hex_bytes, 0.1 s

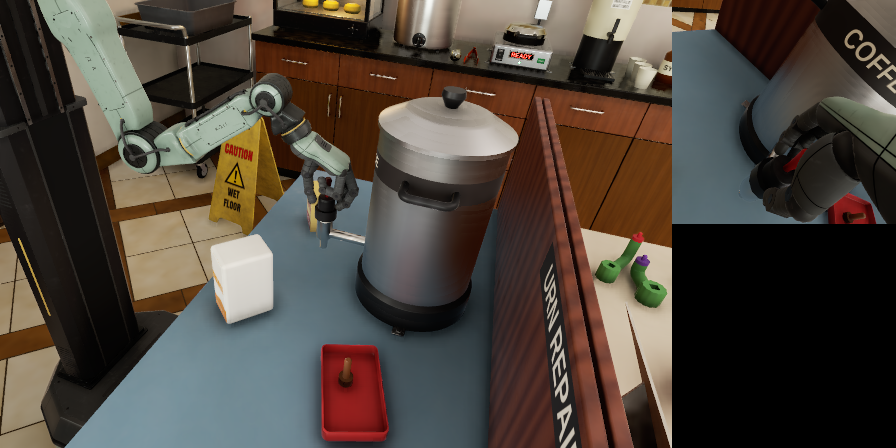R 18 528 873, 0 100 -1, 99 0 -16, 44, tips 19 24 149, 31 87 150, 8 88 150, -13 48 78. Camera 726, 4 56 83, 100 -7 0

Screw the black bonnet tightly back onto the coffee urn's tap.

8088047FD7FA8016209D1800800800800800800800800800800800800
